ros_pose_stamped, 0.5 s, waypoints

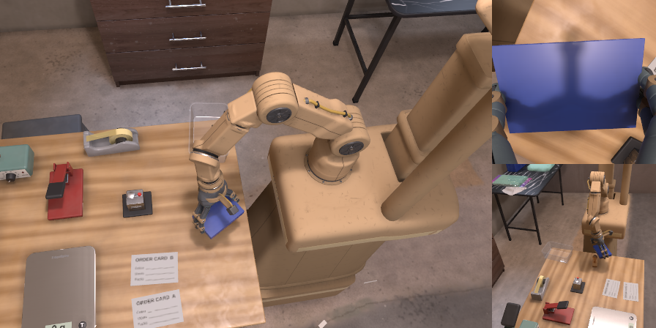R 343 60 856, -10 23 -97, 84 53 4, 105, tips 0 -64 121, 10 55 123, -10 55 123. Camera 414 444 1863, -15 -45 -88, -98 16 8
pose: {position: {x: 0.3425, y: 0.0596, z: 0.8563}, orientation: {x: -0.476, y: -0.870, z: -0.079, w: 0.098}}
gripper: {position: 0.1048}
thumb: {thumb_x: 0.0000, thumb_y: -0.0638, thumb_z: 0.1215}
index: {index_x: 0.0097, index_y: 0.0554, index_z: 0.1233}
middle: {middle_x: -0.0097, middle_y: 0.0554, middle_z: 0.1233}

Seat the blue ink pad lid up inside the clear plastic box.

pose: {position: {x: 0.3285, y: -0.1170, z: 0.8781}, orientation: {x: -0.266, y: -0.956, z: -0.049, w: 0.112}}
gripper: {position: 0.0897}
thumb: {thumb_x: 0.0000, thumb_y: -0.0250, thumb_z: 0.1276}
index: {index_x: 0.0097, index_y: 0.0232, index_z: 0.1244}
middle: {middle_x: -0.0097, middle_y: 0.0235, middle_z: 0.1246}
